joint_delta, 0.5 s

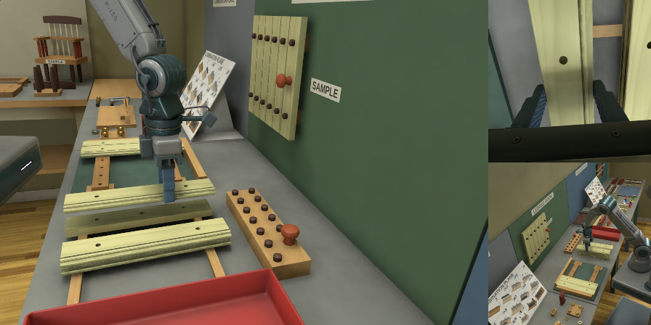R joints -24 35 -32 117 31 37 -44, 506 -20 886, 0 0 -100, 25 -97 0, 55. Torso joints 526. Base. Camera 581 -662 1212, 11 92 -38, 99 -10 5

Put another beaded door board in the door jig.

R323481489536505486663483 B500500500
